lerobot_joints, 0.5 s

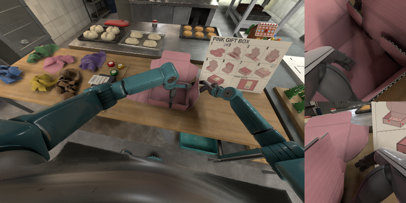R joints 40 31 -39 72 71 -36 33, 603 -161 31, 5 76 -65, 99 -14 -8, 96, tips 15 -9 123, 21 104 125, 4 106 126. L joints 61 6 -67 77 44 -85 60, 476 -33 39, -40 -10 -91, -92 8 39, 96, tips 16 8 123, 21 -106 124, 4 -102 124. Torso joints 349. Base. Camera 119 14 542, 55 11 -83, 19 -98 0
{"right_j1.pos": 39.6, "right_j2.pos": 31.2, "right_j3.pos": -38.6, "right_j4.pos": 71.8, "right_j5.pos": 70.7, "right_j6.pos": -36.1, "right_j7.pos": 33.3, "right_grip.pos": 100, "right_thumb_x.pos": 15.0, "right_thumb_y.pos": -9.4, "right_thumb_z.pos": 122.8, "right_index_x.pos": 21.0, "right_index_y.pos": 104.2, "right_index_z.pos": 124.7, "right_middle_x.pos": 4.1, "right_middle_y.pos": 105.8, "right_middle_z.pos": 125.7, "left_j1.pos": 60.8, "left_j2.pos": 5.7, "left_j3.pos": -67.3, "left_j4.pos": 77.2, "left_j5.pos": 43.6, "left_j6.pos": -84.8, "left_j7.pos": 60.4, "left_grip.pos": 100, "left_thumb_x.pos": 15.8, "left_thumb_y.pos": 8.2, "left_thumb_z.pos": 122.9, "left_index_x.pos": 21.1, "left_index_y.pos": -105.8, "left_index_z.pos": 124.0, "left_middle_x.pos": 4.2, "left_middle_y.pos": -101.9, "left_middle_z.pos": 124.5, "t1.pos": 348.6, "forward.pos": 0.0, "left.pos": 0.0, "turn_left.pos": 0.0}

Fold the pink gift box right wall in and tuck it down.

{"right_j1.pos": 47.1, "right_j2.pos": 23.2, "right_j3.pos": -33.5, "right_j4.pos": 50.8, "right_j5.pos": 93.9, "right_j6.pos": -46.5, "right_j7.pos": -3.1, "right_grip.pos": 100, "right_thumb_x.pos": 18.0, "right_thumb_y.pos": -7.4, "right_thumb_z.pos": 122.8, "right_index_x.pos": 21.0, "right_index_y.pos": 106.2, "right_index_z.pos": 124.5, "right_middle_x.pos": 4.0, "right_middle_y.pos": 106.0, "right_middle_z.pos": 125.6, "left_j1.pos": 60.2, "left_j2.pos": 4.9, "left_j3.pos": -67.0, "left_j4.pos": 72.9, "left_j5.pos": 45.9, "left_j6.pos": -83.7, "left_j7.pos": 57.7, "left_grip.pos": 100, "left_thumb_x.pos": 15.3, "left_thumb_y.pos": 7.9, "left_thumb_z.pos": 123.8, "left_index_x.pos": 20.8, "left_index_y.pos": -106.0, "left_index_z.pos": 123.4, "left_middle_x.pos": 5.2, "left_middle_y.pos": -131.9, "left_middle_z.pos": 117.5, "t1.pos": 347.6, "forward.pos": 0.0, "left.pos": 0.2, "turn_left.pos": 0.0}
